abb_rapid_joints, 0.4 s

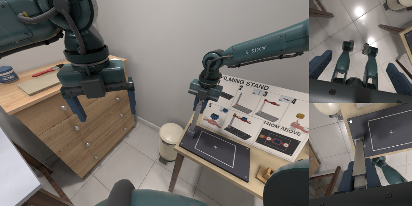R joints -44 137 27 103 -56 61 77, 444 -290 982, -5 5 -100, -72 -70 0, 19. L joints 106 24 -77 109 -69 103 -90, 349 45 1126, 0 0 -100, 0 -100 0, 110. Torso joints 399. Base. Camera 112 -19 1337, 75 -17 -64, -22 -97 0
T_ROB_R: MoveAbsJ [-43.7,137.0,27.3,103.1,-55.9,60.9,77.1], vmax, fine, tool0;
T_ROB_R: g_MoveTo 19.5;
T_ROB_L: MoveAbsJ [106.2,23.7,-76.9,109.2,-69.1,102.9,-90.4], vmax, fine, tool0;
T_ROB_L: g_MoveTo 110.0;
Set_torso [399.2];
Set_base [0.0,0.0,0.0];

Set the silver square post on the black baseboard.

T_ROB_R: MoveAbsJ [-43.8,137.0,27.2,103.2,-56.0,60.7,77.2], vmax, fine, tool0;
T_ROB_R: g_MoveTo 44.6;
